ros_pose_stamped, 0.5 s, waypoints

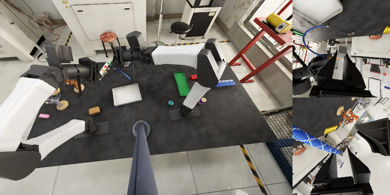R 347 96 203, 36 87 -33, -67 48 56, 35. L 303 189 190, 62 -46 -63, 64 77 6, 21. Camera -98 -11 625, 45 -8 -89, -18 -98 0
right_pose: {position: {x: 0.3473, y: 0.0964, z: 0.2033}, orientation: {x: -0.221, y: 0.784, z: 0.457, w: 0.358}}
right_gripper: {position: 0.0348}
left_pose: {position: {x: 0.3030, y: 0.1887, z: 0.1899}, orientation: {x: 0.320, y: 0.845, z: -0.118, w: 0.411}}
left_gripper: {position: 0.0215}

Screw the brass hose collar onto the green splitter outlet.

right_pose: {position: {x: 0.3445, y: 0.0943, z: 0.2001}, orientation: {x: -0.366, y: 0.687, z: 0.208, w: 0.592}}
left_pose: {position: {x: 0.3030, y: 0.1886, z: 0.1899}, orientation: {x: 0.319, y: 0.846, z: -0.118, w: 0.411}}
left_gripper: {position: 0.0115}
